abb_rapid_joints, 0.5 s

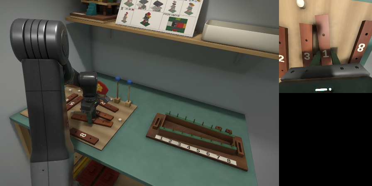R joints -33 29 94 1 57 112, 464 194 23, 0 0 -100, -98 -18 0, 33. Torso joints 264. Base. Camera -81 -255 606, 80 30 -51, 40 -91 9
MoveAbsJ [-33.1,29.0,93.8,0.7,56.9,112.1], vmax, fine, tool0;
g_MoveTo 33.1;
Set_torso [264.0];
Set_base [0.0,0.0,0.0];

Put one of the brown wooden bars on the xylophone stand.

MoveAbsJ [-30.1,25.9,91.5,0.6,62.5,105.4], vmax, fine, tool0;
g_MoveTo 23.1;
Set_base [-0.1,-0.1,0.0];
